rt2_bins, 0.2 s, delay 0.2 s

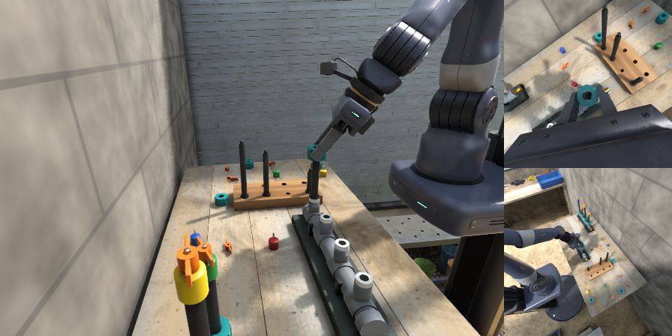R 448 106 203, 53 -19 -83, -34 -94 1, 36. Base. Camera 628 636 401, -7 -92 -39, -99 10 -4

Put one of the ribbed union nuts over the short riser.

0 128 128 122 128 128 128 190 128 128 128
